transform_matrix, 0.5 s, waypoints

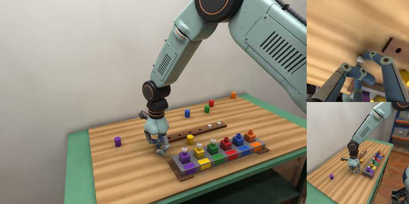R 479 213 885, 1 5 -100, -12 -99 -5, 36, tips 0 29 102, 21 12 147, -21 13 146. Base. Camera -115 401 1376, 87 -27 -42, -33 -94 -6
matrix: 0.993 -0.120 0.012 0.479 -0.120 -0.992 0.049 0.213 0.006 -0.050 -0.999 0.885; gripper: 0.036; thumb: 0.000 0.029 0.102; index: 0.021 0.012 0.147; middle: -0.021 0.013 0.146
base: 0.000 0.000 0.000

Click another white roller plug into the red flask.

matrix: 0.810 0.586 -0.005 0.479 0.578 -0.801 -0.154 0.216 -0.095 0.122 -0.988 0.903; gripper: 0.037; thumb: 0.000 0.028 0.102; middle: -0.022 0.013 0.146
